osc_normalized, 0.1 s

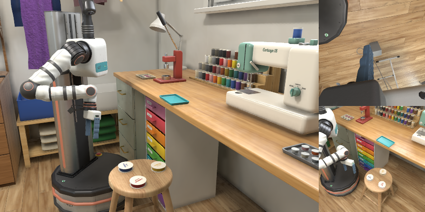R 169 -233 599, 3 -26 -96, 83 -54 17, 96. Camera 948 -1242 1097, -35 89 -28, 93 36 -1

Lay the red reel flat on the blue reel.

[0.020, -0.004, -0.010, 0.012, -0.018, 0.000, -1.00]
